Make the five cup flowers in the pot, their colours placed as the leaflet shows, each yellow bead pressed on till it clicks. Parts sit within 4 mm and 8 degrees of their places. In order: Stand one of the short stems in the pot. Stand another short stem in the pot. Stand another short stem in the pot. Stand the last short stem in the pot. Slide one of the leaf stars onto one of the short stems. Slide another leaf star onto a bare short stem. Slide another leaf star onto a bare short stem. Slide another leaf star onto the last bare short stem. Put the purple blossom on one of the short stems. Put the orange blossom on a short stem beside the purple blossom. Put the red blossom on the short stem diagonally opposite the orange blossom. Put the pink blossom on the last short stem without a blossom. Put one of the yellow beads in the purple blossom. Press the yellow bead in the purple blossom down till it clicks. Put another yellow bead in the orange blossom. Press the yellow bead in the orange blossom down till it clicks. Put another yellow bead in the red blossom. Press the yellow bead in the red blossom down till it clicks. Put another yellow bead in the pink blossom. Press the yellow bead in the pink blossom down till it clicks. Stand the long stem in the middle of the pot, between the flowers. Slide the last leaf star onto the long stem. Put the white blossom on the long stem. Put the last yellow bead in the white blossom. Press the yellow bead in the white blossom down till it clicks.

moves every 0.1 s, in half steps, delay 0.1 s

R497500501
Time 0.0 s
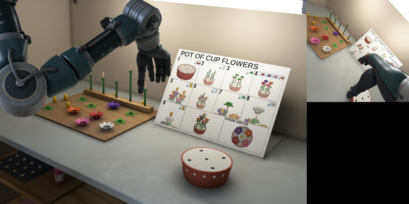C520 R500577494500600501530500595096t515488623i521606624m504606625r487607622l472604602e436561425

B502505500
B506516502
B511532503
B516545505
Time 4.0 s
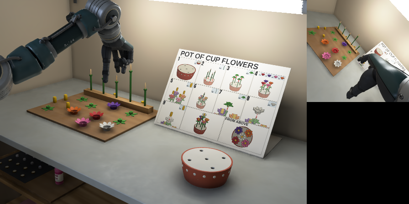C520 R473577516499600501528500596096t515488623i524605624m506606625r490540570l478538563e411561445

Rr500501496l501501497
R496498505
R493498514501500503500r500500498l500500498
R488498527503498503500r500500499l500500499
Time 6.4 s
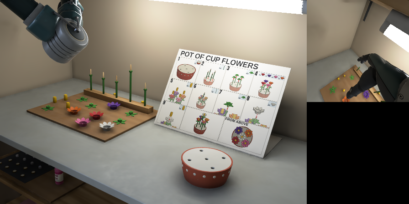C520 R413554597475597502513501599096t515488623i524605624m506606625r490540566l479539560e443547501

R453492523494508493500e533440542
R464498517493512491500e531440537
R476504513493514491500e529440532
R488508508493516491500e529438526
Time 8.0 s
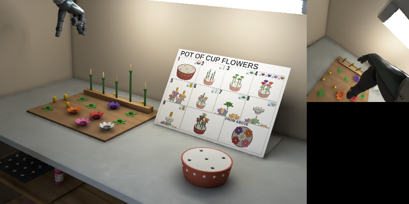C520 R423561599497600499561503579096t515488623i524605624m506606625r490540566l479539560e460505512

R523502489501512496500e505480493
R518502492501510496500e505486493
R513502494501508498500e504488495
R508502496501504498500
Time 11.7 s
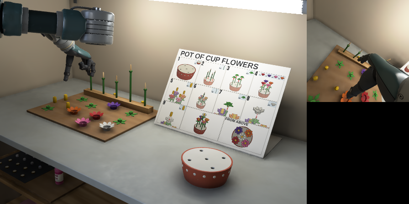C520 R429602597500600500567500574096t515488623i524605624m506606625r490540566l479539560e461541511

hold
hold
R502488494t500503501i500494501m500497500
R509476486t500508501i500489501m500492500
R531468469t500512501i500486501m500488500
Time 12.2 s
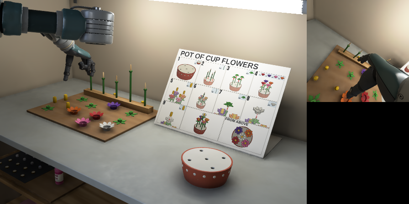C520 R429601597500600500567500574096t515489623i524602625m506605625r490540566l479539560e461540510

R552468451t500512501i500488500m500488500
R572472439500502500500t500512500i500489500m500488500
R581482436t500512500i500489500m500488500
R587488443t500511500i500489500m500488500
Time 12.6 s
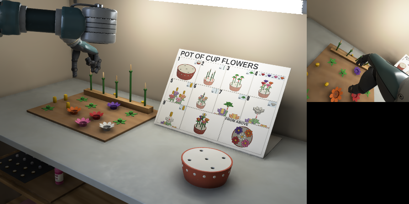C520 R441595586500600500568500574069t515504625i524586626m506590625r490540566l479539560e465537492

R592490453t500512500i500489500m500488500
R598490470t500510500i500488500m500488500
R603492487t500510500i500494500m500488500
R604490507t500510500i500494500m501495500
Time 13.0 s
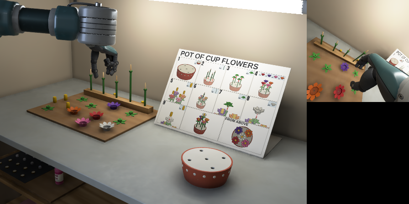C520 R459594579500600500568500574044t515516625i524574626m506577625r490540566l479539560e466535480

R601490520500502500500t500503500m501495500
R595494531t500504500i500497500
R589500535t500502499i500498499e502498535
R575510534t501510498i499495499m499495499r500500498l500500498
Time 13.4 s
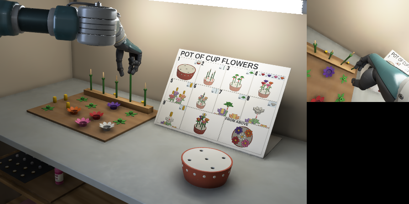C520 R483592583499600499568501573030t515524625i524568626m507568625r490540566l479539560e466535483

R556516527t500502500i500499500m500499500r499500500l500499500
R531522514t500506499i500497500m500497499r500500499l500500499
R511520504t499497501i500502500m500502500r500500501l500500501
R500510500i500502500
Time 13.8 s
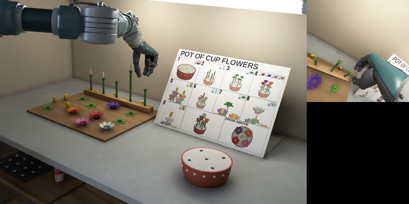C520 R494596588499600500568501573021t515530624i524565625m507566625r490540565l479539559e466536487

hold
hold
Rt500499500
R498502499
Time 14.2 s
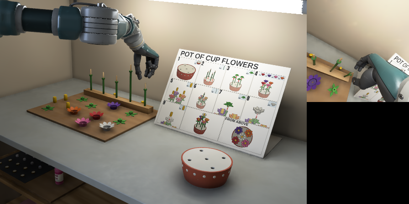C520 R494597588500600500568500573026t515527624i524567625m506568625r490540566l479539560e466536488

R499510502
R501520503
R502536505501500498500
R506546507
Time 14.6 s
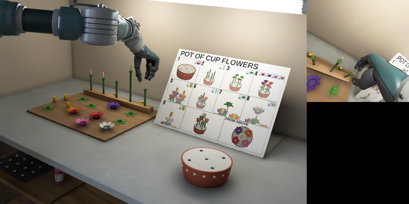C520 R494602589500600500568500573026t515526624i524567625m506568625r490540566l479539560e465537489

R504544506501500498500
R499536502
R496524499
R497514497
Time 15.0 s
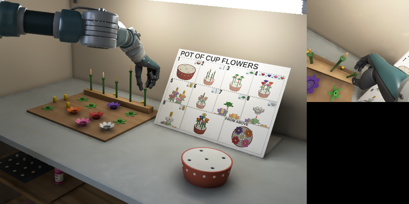C520 R495610590501600500568500573026t515526624i524567625m506568625r490540566l479539560e465540492

R499506497
hold
hold
Rt500503500i500498500m500498500
Rt500505500i500496500m500496500
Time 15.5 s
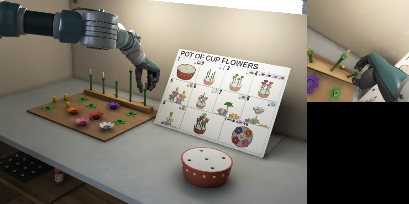C520 R495611590501600500568499573026t515526624i524567625m506568625r490540566l479539560e465540492

Rt500505500i500496500m500496500
Rt500505500i500496500m500496500
Rt500504500i500496500m500496500
Rt500504500i500496500m500496500
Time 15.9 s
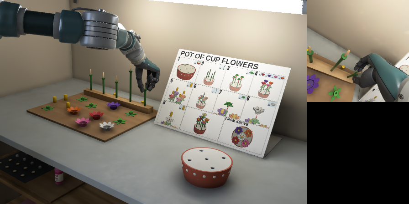C520 R495611590501600500568499573015t515533624i524562625m506562625r490540566l479539560e465540492

Rt500504500i500495500m500496500
Rt500504500i500495500m500495500
Rt500505500i500495500m500495500
Rt500502499i500499499m500500499
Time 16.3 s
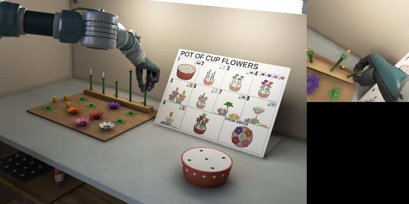C520 R495611590501600500568499573008t515535625i524557626m506558626r490540566l479539560e465540492

Rt501507498i499498499m500499499r500500499l500500499
Rt501511496i499497499m500497498r500500497l501500497
Rt501512496i499495498m500495498
Ri499494498m500494497r500500497
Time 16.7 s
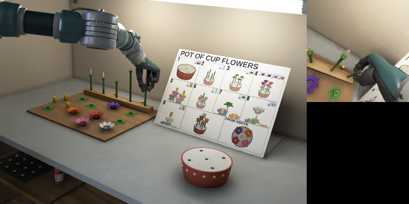C520 R496611590501600500568499573006t515537624i524558626m506559625r490540564l479539557e465540492

Rr500500497l501500497
Rm499493497
Rm499494498r500500497
R496496499r500500497l500500498
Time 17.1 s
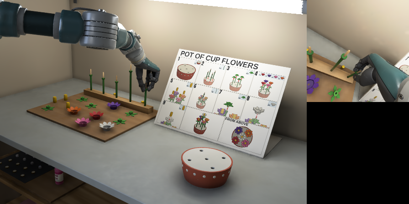C520 R495611590501600500568499573006t515537624i524557625m506558625r490540561l479539555e465540492

R496488499
R496478499
R497466497r500501498l500501498
R498456495
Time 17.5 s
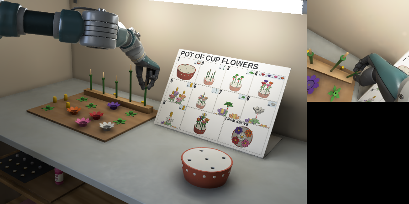C520 R495607590501600500568499573005t515537624i524557625m506558625r491540558l479539553e465539491

R505450481
R513452460r499501499l500501499
R524462430
R531470409
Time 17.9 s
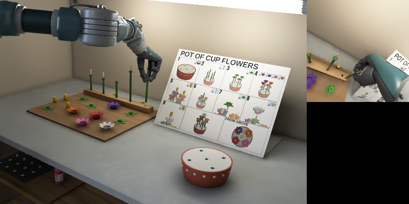C520 R498598582501600500568499573005t515538624i524557625m506558625r490541557l478541551e466536482

R537478401i499494498r500502499l500501500
R537484399
R537488399500498500500
R537488399503498499500
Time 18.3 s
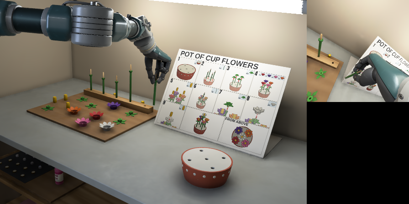C520 R507595561501600501568499573005t515538624i524556625m506558625r490543556l478542551e464533464

R536488398
R536488398e477492430
R537490399e477496436
R537490399e475498442
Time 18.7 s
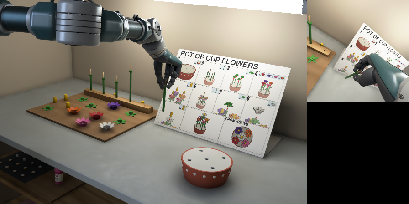C520 R515593540502600502568498574005t515538624i524556625m506558625r490543556l478542551e459530449

R537488399
R536490398502498501500
R536488398
R536490398
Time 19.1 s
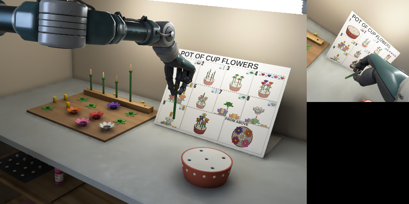C520 R522591522501600503567497574005t515538624i524556625m506558625r490543556l478542551e454529440

R537490401
R537492401
R536494402501500498500
R535500406
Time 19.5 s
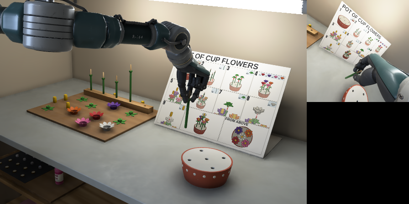C520 R532589498502600503567497574005t515538624i524556625m506558625r490543556l478542551e448530431

R529508421500498500500
R522516440
R511520466500500500500
R504518484t500509497m500493497
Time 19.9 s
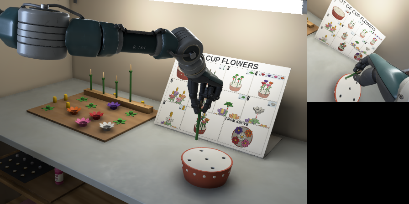C520 R537592485502600503567496575005t515538624i524556625m506558625r490543556l478542551e447532430

R500510496
hold
hold
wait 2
R497498503
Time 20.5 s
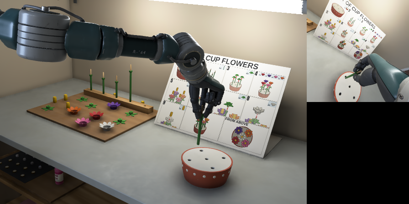C520 R537594484502600503567496574005t515537624i524556625m506558625r490543556l478542551e447533430

R496498505
hold
R497498503
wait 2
R505506504501500498500
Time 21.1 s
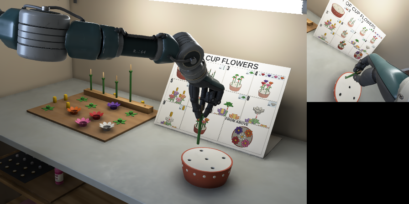C520 R537594485502600503567496574005t515537624i524556625m506558625r490543556l478542551e447533430

R512514509499500497500
R512516509499500497500
R508514507
hold
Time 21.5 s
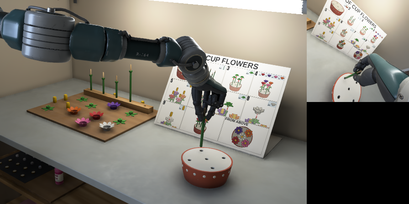C520 R540596486503600503567496574005t515537624i524556625m506558625r490543556l478542551e449534432

hold
R496498500
hold
hold
R497502501
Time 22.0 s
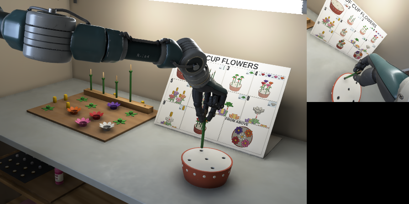C520 R540597486503600503567496574005t515537624i524556625m506558625r490543556l478542551e449535433

R496506500
R496510500
R496510500
R497510501
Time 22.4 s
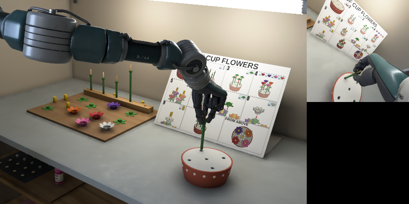C520 R540599486503600503567496574005t515537624i524556625m506558625r490543556l478542551e449535433

R497510503
R497510503
R496510500
R496510500
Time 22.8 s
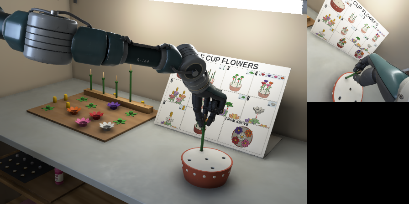C520 R540601486503600503567496574005t515537624i524556625m506558625r490543556l478542551e450536433

R497510501
R497510501
R496510500
R496510500
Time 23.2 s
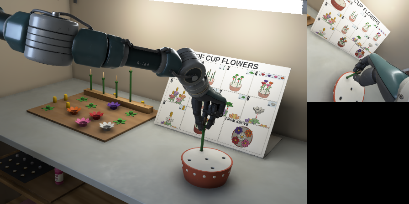C520 R540604486503600503567496574005t515537624i524556625m506558625r490543556l478542551e450536434

R496510500
R497508501
R497506501
R497504501t499510497i498495498
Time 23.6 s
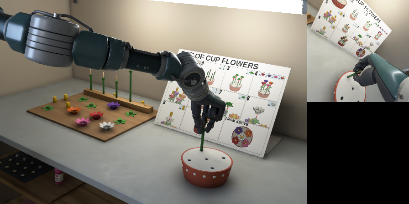C520 R540606486503600503567496574005t515537624i524556625m506558625r490543556l478542551e450537434

hold
hold
Rt500505498i500498499m500497498
Rt501500500i501500500m500500501
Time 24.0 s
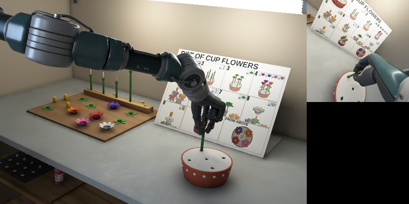C520 R540606486503600503567495574006t514537624i524556625m506558625r490543556l478542551e450537434

Rt501499500i501501500m500501500
Rt500499500i500502500m500502500
Rt500498500i500503500m500502499
Rt500498500i500503500m500503500
Rt500492500i500508500m500508500r500499504l501498502
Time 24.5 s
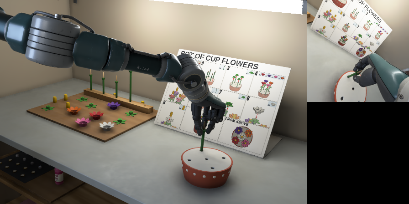C520 R540607486503600503567496574010t515534624i524559625m506560625r490543556l478542551e450537434

Rm500506500l501498503
Rr500498507l501498506
Rl500499505
R496492500r500500504l500499503
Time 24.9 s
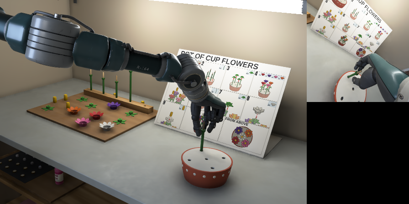C520 R540607486503600503567496574024t515527624i524566625m506567625r490541561l479539555e450537434

R496482500m501500500r500500502l500500502
R496470500r500500502l500500502
R497458501
R486454508t500499500i499501500r500500502e493498491
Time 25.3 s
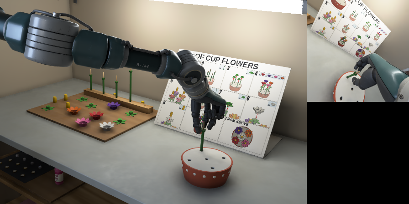C520 R540602486503600503567496574025t515527624i524566625m507567625r490541565l478539559e450536433

R470454523m500501500e488490485
R451462541500502500500e486480480
R431472560e484470481
R419486575498504499500e490472488
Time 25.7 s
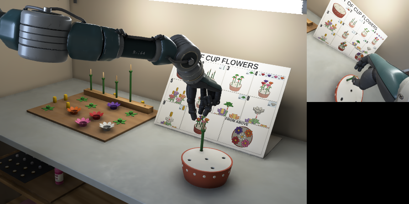C520 R533594492504600503567495574026t515526624i523567625m507568625r490541566l478539559e446531429

R419492581500506500500
R420498583499506502500
R420500583499506502500
R423500587499506502500
